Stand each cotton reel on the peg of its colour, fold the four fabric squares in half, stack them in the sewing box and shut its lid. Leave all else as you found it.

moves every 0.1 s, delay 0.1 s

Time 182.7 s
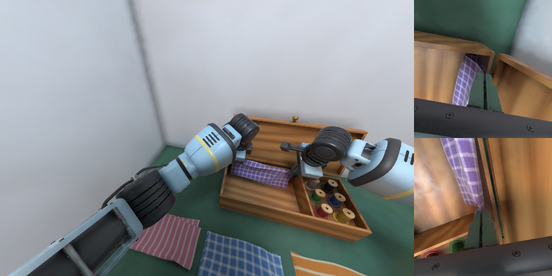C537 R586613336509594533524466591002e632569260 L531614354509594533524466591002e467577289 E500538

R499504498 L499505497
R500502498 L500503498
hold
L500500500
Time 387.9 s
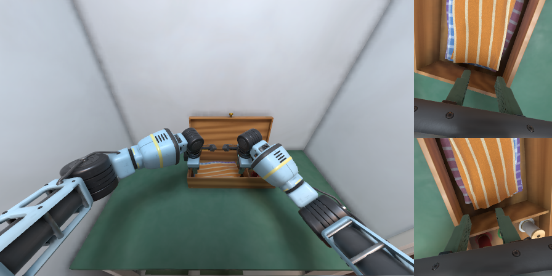C537 R541639363500598519500481598042e580603288 L485639362500598519500519402042e427577303 E500538

R500492502503496499503 L500497499501500500503
R499484504505493498500 L500493499
R498478505506490497500 L500490498502500500500
R497475506508487496500 L501490497502500500500
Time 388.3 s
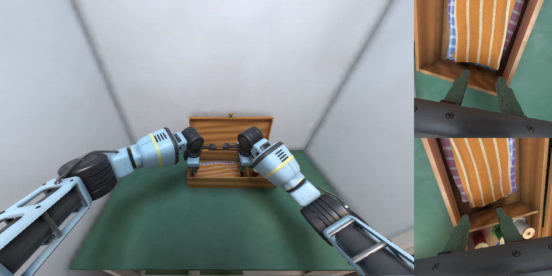C537 R540632365501597525490475596045e582601289 L485636362500598521500521402045e425576303 E500538

R497474507508486496500 L500489497502500500500e495492502
R497475508508487496500 L500488497502499500500
R497477509508487495500 L500489496503500500500
R498480508507487494500 L501490495
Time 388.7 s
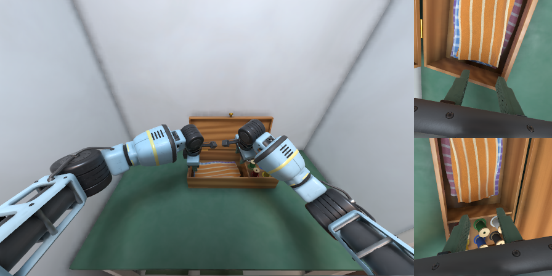C537 R539621368501593537469465588045e585597291 L485631360500597525500525403045e422573303 E500538

R498481508507487493500 L501489496502500500500
R498482508507488492500 L501489495503500500500
R497482508507488492500 L501490494503500500500
R497483508507487492500 L501491494503500500500
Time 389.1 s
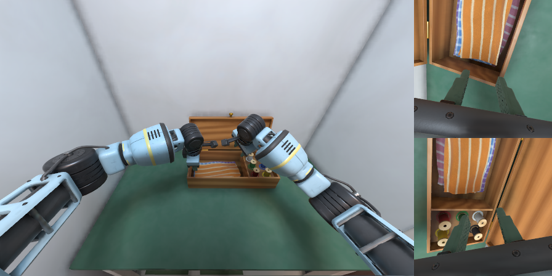C537 R538613371503588548448461576045e587593293 L486626358500596528500528404045e420571303 E500538

R498484508506488492500 L501491493
R498485509506488492500 L501492492502500500500
R497484509507487492500 L501492492502500500500
R497485509507487491500 L501493491502500500500
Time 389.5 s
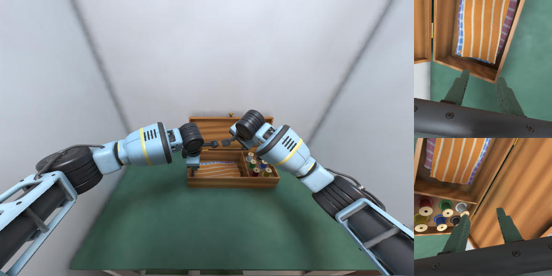C537 R537607375504583556432461563045e588590295 L486623355500595532500532405045e418570303 E500538

R497485510507488492500 L501492491502500500500
R497486511506488492500 L501493491502500500500
R497486511506488492500 L501494491
R497487511507488492500 L501494490502500500500
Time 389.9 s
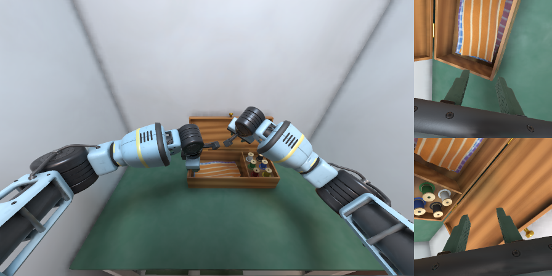C537 R536600379503576565417466544045e589585297 L487620351500594534500534406045e416570302 E500538

R496486512507488492500 L502494490
R496486514507488492500 L502495490501500500500
R496486516507489490500 L501496490502500500500
R496487518507490489500 L501496489
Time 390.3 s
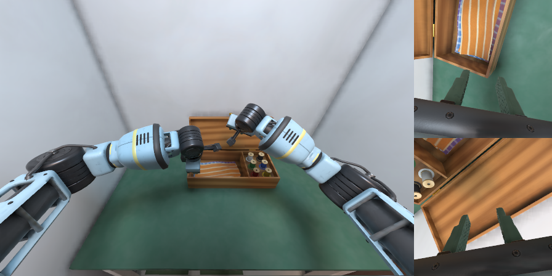C537 R534593386500568574406476523045e590580298 L488617346500593537500537407045e414569302 E500538

R496486522508491489500 L501496489501500500500
R497486525508491489500 L501497489502500500500
R496487527508491489500 L501498489
R496488527508492489500 L501498489501500500500
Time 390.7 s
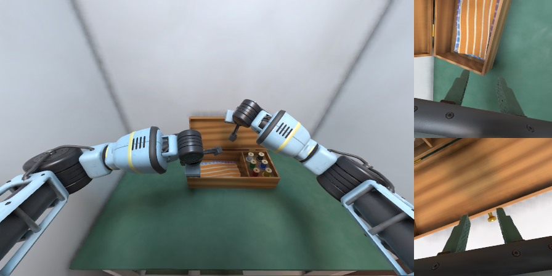C537 R532587397500558581401491507045e587575301 L488616341500592540500540408045e413569302 E500538

R496491521506494492500 L501498492
R498493514504496495500 L501499495501500501500
R499497507 L501500497
L501500499500500500500
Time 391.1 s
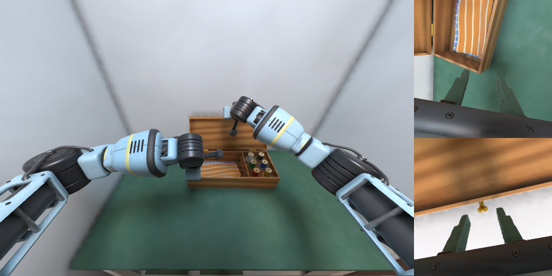C537 R531584404500553585400500500045e584572303 L488615338500591541500541409045e414569302 E500538

R501500500500499500500
hold
hold
R500503505
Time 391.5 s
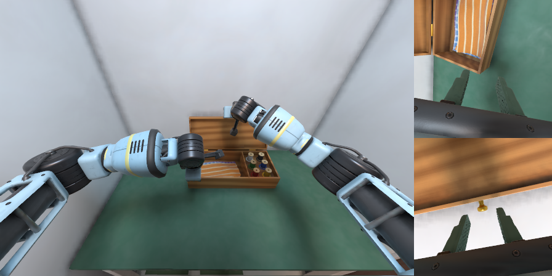C537 R531584404499553585400500499045e584572303 L489615338500591541500541409045e414569302 E500538

R500506510500501500500
R499509515
R500511518
R500512518
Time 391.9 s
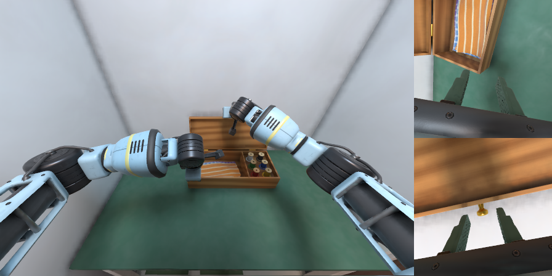C537 R531588410500553585400500500045e579572304 L489615338500591541500541409045e414569302 E500538

R500511517
R500508514
R500506509
R500503504
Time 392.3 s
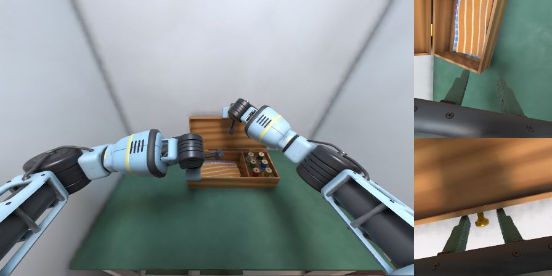C537 R531591416500553585400500500045e574571305 L489615338500591541500541409045e414569302 E500538

hold
L500500500
hold
R501502499499500500497
hold
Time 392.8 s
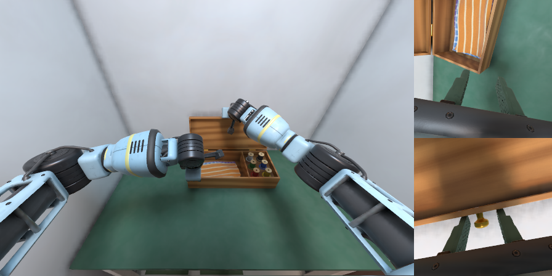C537 R531591417500552585400500500045e573571305 L489615338500591541500541409045e414569302 E500538

R501502500499500500497
hold
R500502499500501500497
R500502499
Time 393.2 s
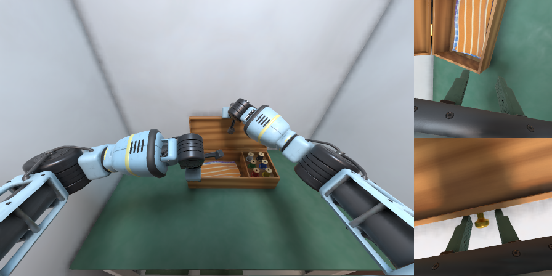C537 R531591417500553585400500500036e573571305 L489615338500591541500541409045e414569302 E500538

R500502499499500500497
hold
R501503500499500500497
hold
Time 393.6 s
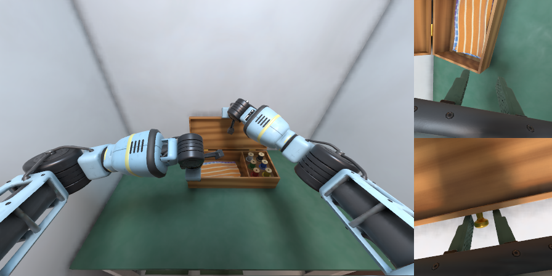C537 R531591416500553585400500500030e573571305 L488615338500591541500541409045e414569302 E500538

R500502499500500500497
R500502499
R501502500499500500497
hold
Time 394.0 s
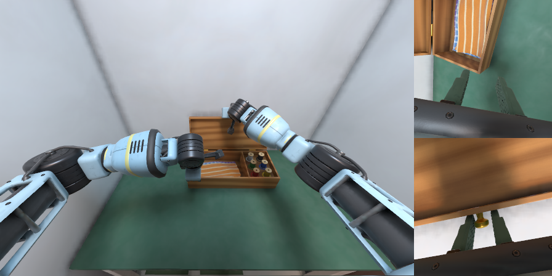C537 R531591417500552585400500500024e573571305 L488615338500591541500541409045e413569302 E500538

R499502499499500500497
hold
R498502499500500500497
hold
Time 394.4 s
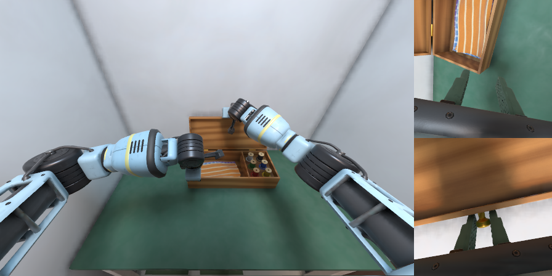C537 R531591417500553585400500500022e573571305 L488615338500591541500541409045e413569302 E500538

R498502499499500500497
R498502499499500500497
R498502499499499500497
R498502499500499500497
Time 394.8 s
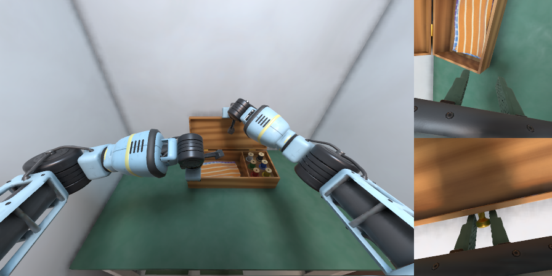C537 R532591417500553585400500501022e573571305 L488615338500591541500541409045e413569302 E500538

R498502499500500500497
R498502499499500500497
hold
R498502499499500500497
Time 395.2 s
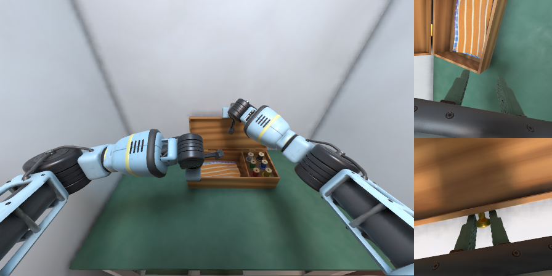C537 R532591417500553585400500501022e573571305 L488615338500591541500541409045e413569302 E500538

R498502499499500500497
R498501495499499500500
R498500490
R498499485
R498499482499499500500
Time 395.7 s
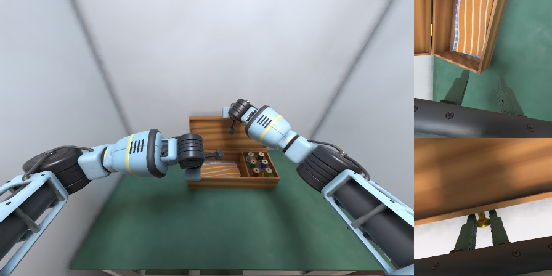C537 R532591415500552585400500500022e575572305 L488615338500591541500541409045e413569302 E500538

R498500481
R498501480
R498502481
R498502481
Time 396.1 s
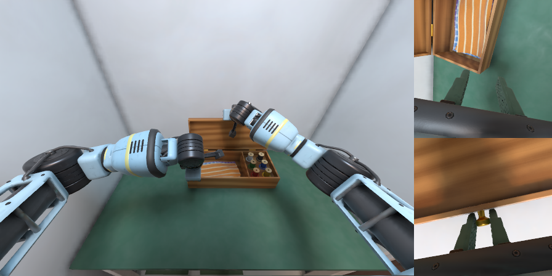C537 R532589406500552585400500500022e583574303 L488615338500591541500541409045e413569302 E500538

R498503480
R498504481
R498505481
R498505482
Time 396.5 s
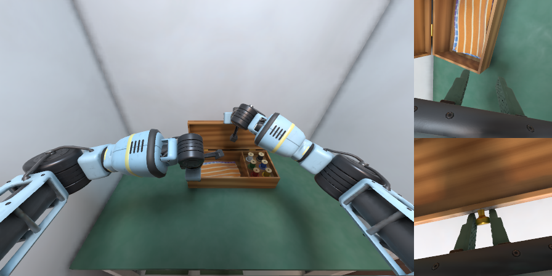C537 R532589400500552585400500500022e587576301 L488615338500591541500541409045e413569302 E500538

R498505485
R498505490
hold
R498504498
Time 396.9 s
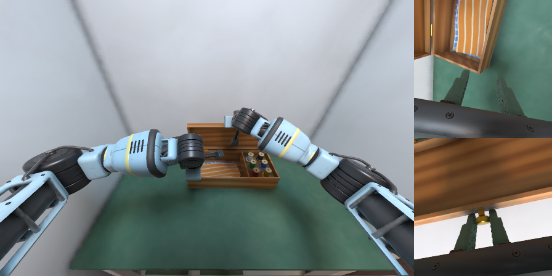C537 R532590394500552585400500500022e590578299 L488615338500591541500541409045e413569302 E500538

hold
hold
R497506493
R497507486498499500500
R497510479
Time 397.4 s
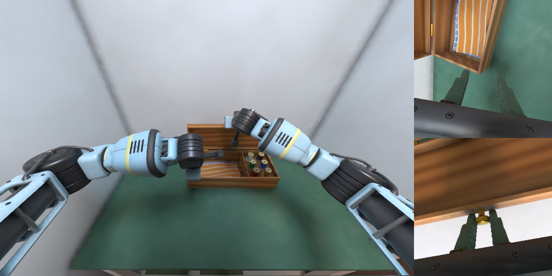C537 R532590392500552585400500500022e592578298 L488615338500591541500541409045e413569302 E500538

R497511476
R497513475
R497514475
R497515476
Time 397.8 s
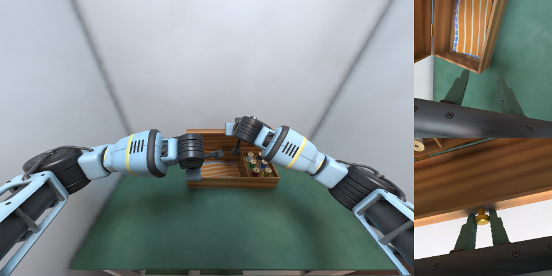C537 R532593381500553585400500500022e597582295 L488615338500591541500541409045e413569302 E500538

R497515477
R497516478
R497516479
R497517479
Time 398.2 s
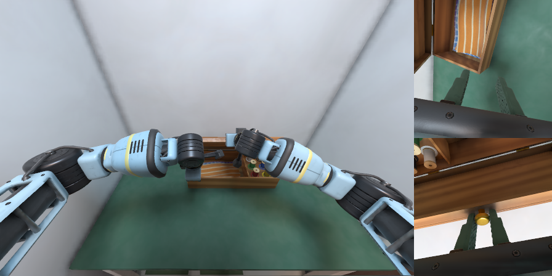C537 R532599371500553585400500500022e600586291 L488615338500591541500541409045e413569302 E500538

R497517480
R497513485
R497509490
R497504494
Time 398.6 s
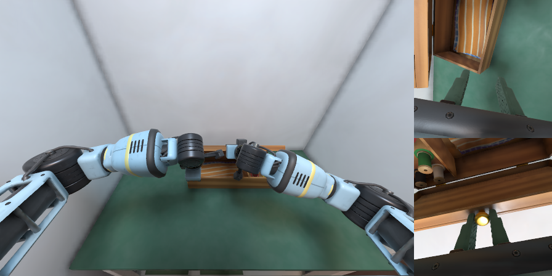C537 R532605364500554584400500500022e602589288 L488615338500591541500541409045e413569302 E500538

hold
hold
R496503493
R496508488500500500497
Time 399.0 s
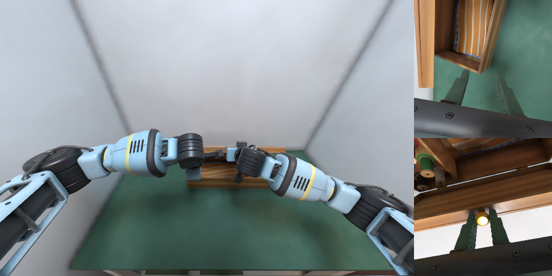C537 R532606363500554584400500500022e602590288 L488615338500591541500541409045e413569302 E500538

R496512484
R495514483
R495517482501499501500
R496519482
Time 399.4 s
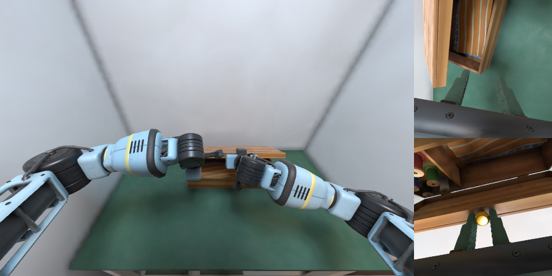C537 R531613358501554584400501501022e603594284 L488615338500591541500541409045e413569301 E500538

R496520484
R496520485
R496521486
R496522487
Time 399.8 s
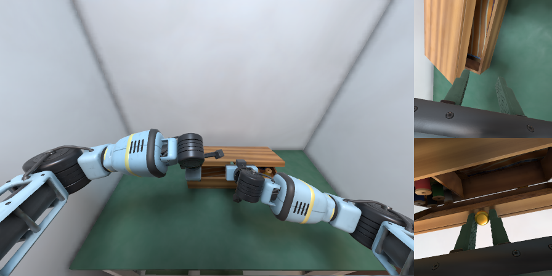C537 R531622352500553585400500500022e604598280 L488615338500591541500541409045e413569302 E500538

R496523489
R496522490
R497517492
R497511494
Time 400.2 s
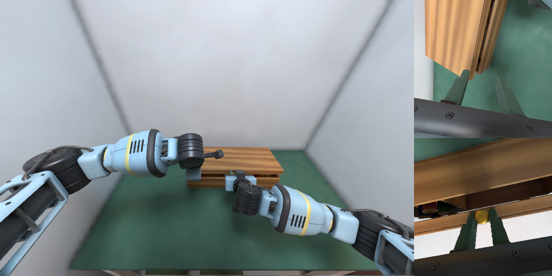C537 R531632349501553585400501500022e604602277 L488615338500591541500541409045e413569302 E500538

hold
hold
hold
R497501496
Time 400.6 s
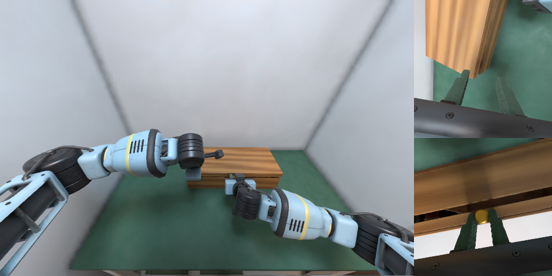C537 R531635349501553585400500500022e604603276 L488615338500591541500541409045e413569301 E500538

R497503495
R497505494
R497506494499499501500
R497507494
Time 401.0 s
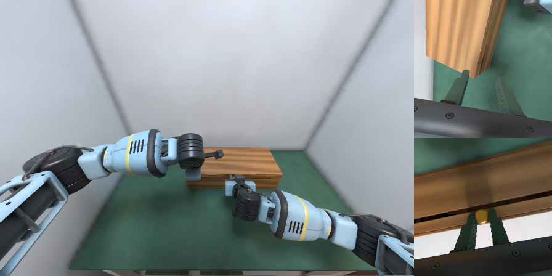C537 R532637348500553585400500500022e604603276 L488615338500591541500541409045e413569301 E500538

R497507494
R497506495
R497505495
R497506495
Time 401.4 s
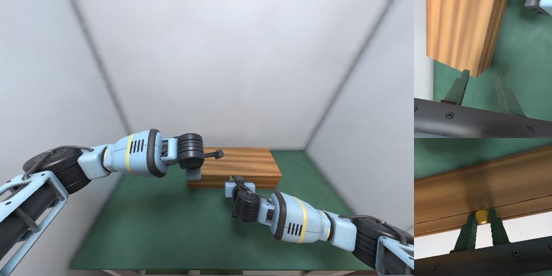C537 R531639348500552585400500500022e604604275 L488615338500591541500541409045e413569302 E500538

hold
hold
R497503496
R497503496499499500533
hold
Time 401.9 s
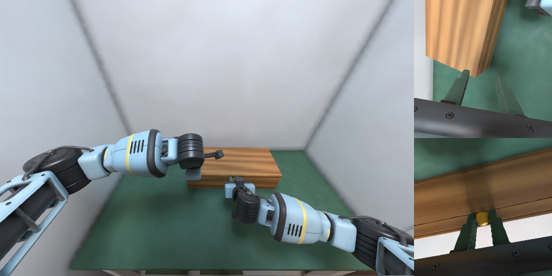C537 R531639348500553585400500500026e604604275 L488615338500591541500541409045e413569302 E500538

hold
hold
hold
hold
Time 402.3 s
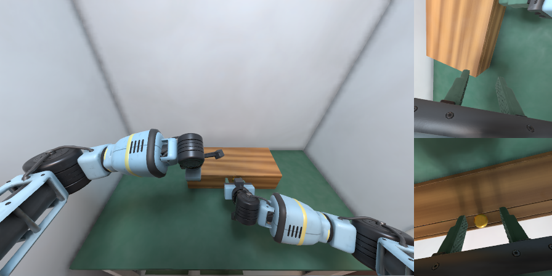C537 R531640347499553585400500499055e604605275 L489615338500591541500541409045e414569302 E500538

hold
hold
R500496493
R500491484
R500485478
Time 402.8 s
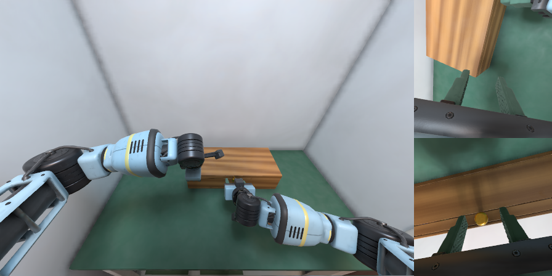C537 R531638344499553585400500499055e605605274 L488615338500591541500541409045e414569302 E500538

R501481476500501500500
R503478477
R504476479
R506474481
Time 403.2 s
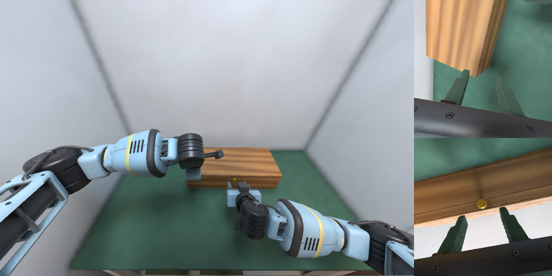C537 R532628333500553585400500500055e608604273 L489615338500591541500541409045e414569302 E500538

R507474484
R505479489
R504486494
R502493498
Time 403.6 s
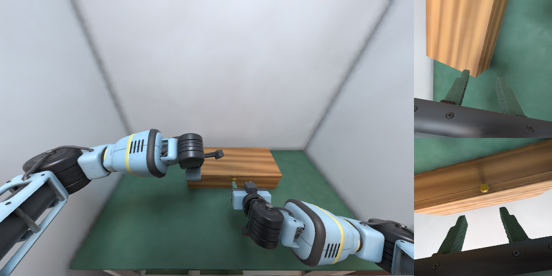C537 R534619328500553585400500500055e610601273 L488615338500591541500541409045e413569302 E500538

hold
hold
hold
hold
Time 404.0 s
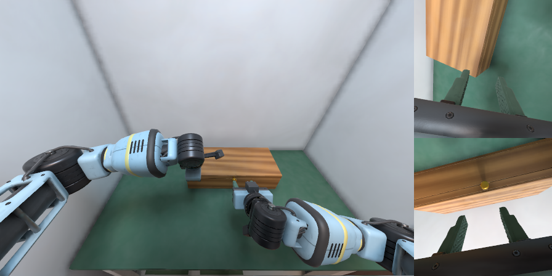C537 R535618328500553585400500500055e610601273 L488615338500591541500541409045e414569302 E500538

hold
hold
hold
hold
